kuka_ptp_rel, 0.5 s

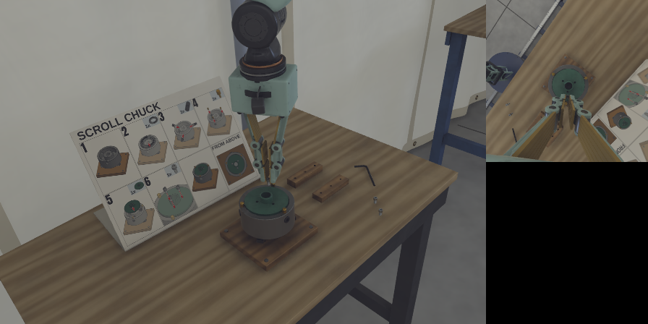R joints 60 36 114 -2 30 92, 370 -607 1022, -1 -1 -100, 49 -87 0, 8. Torso joints 223. Camera 922 -4 1597, -52 -65 -56, -75 66 -8

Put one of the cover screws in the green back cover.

PTP_REL {A1 -0.14, A2 0.22, A3 -0.15, A4 0.02, A5 0.08, A6 0.00}
GRIP(0.4)
